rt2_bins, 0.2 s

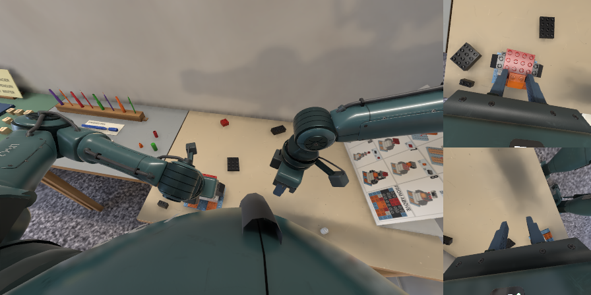R 342 -109 151, 0 0 -100, -94 33 0, 39. L 325 111 98, 41 -2 -91, -5 -100 0, 39. Base. Head 10 50. Camera 105 13 561, 63 11 -76, 17 -99 0

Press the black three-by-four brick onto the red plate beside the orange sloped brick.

0 128 128 128 128 128 128 166 129 130 146 128 130 130 166 128 128 128 128 128
